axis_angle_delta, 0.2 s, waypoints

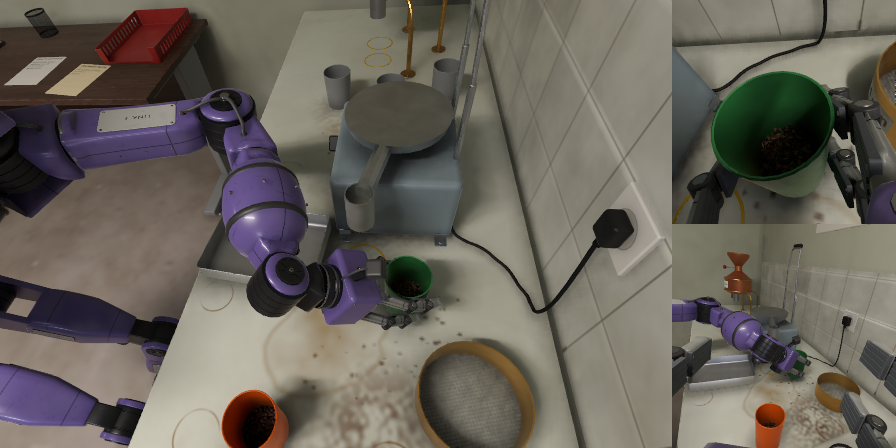R 517 -272 366, 43 90 -7, 89 -43 -11, 128. L 799 116 65, 74 33 -58, 37 -93 -5, 70. Camera 760 -175 628, -15 59 -79, 99 13 -9

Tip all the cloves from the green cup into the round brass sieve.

right position: 0.0 0.0 0.0
left position: 1.3 -1.1 3.8; rotation: 0.86 0.41 -0.32 13.8; gripper: 6.4
